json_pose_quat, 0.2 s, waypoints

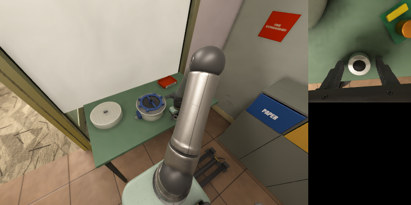R 359 -288 19, 0 0 -100, -1 -100 0, 60. Base. Camera 2 109 723, 59 -34 -73, -50 -86 0
{"arm": {"position": [0.359, -0.288, 0.019], "rotation": [0.001, 1.000, -0.003, 0.002], "gripper": 0.060}, "base": [0.000, 0.000, 0.000]}

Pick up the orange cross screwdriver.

{"arm": {"position": [0.361, -0.289, 0.048], "rotation": [0.002, 1.000, -0.017, 0.022], "gripper": 0.056}}
